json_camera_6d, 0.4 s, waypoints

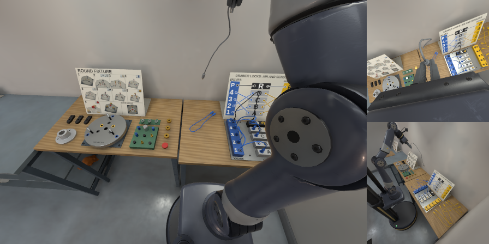R 128 -308 311, 8 8 99, 99 10 -9, 13. Base. Camera 662, 0 -63 -78
{"arm": {"position": [0.128, -0.308, 0.311], "rotation": [0.106, -0.992, 0.069, 0.991, 0.099, -0.092], "gripper": 0.013}, "base": [0.000, 0.000, 0.000]}

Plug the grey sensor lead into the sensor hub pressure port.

{"arm": {"position": [0.129, -0.319, 0.298], "rotation": [0.045, -0.999, 0.029, 0.998, 0.043, -0.053], "gripper": 0.000}, "base": [0.000, 0.000, 0.000]}
